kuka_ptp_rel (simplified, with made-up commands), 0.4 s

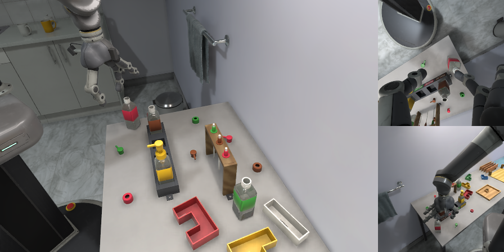R joints -46 16 40 126 -28 50 -25, 113 410 184, 0 0 -100, -32 95 0, 66, tips 0 -46 176, 30 124 157, 0 43 178, -30 124 157. Torso joints 703. Base. Camera 770 63 578, -53 57 -63, 77 63 -7

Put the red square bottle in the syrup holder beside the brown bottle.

PTP_REL {A1 -3.72, A2 5.22, A3 -1.82, A4 -6.08, A5 -4.13, A6 2.25, A7 3.07}
GRIP(66.2)
